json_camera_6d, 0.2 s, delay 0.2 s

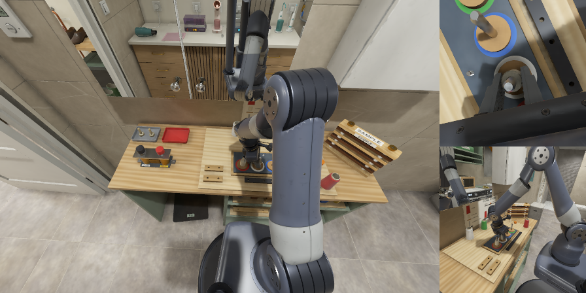R 182 75 772, 38 63 68, -23 78 -59, 25. Base. Camera 718, 0 -60 -80
{"arm": {"position": [0.182, 0.075, 0.772], "rotation": [0.896, -0.072, -0.439, -0.226, 0.776, -0.589], "gripper": 0.025}, "base": [0.000, 0.000, 0.000]}

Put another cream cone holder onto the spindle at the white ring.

{"arm": {"position": [0.182, 0.076, 0.772], "rotation": [0.897, -0.070, -0.436, -0.226, 0.775, -0.590], "gripper": 0.036}, "base": [0.000, 0.000, 0.000]}
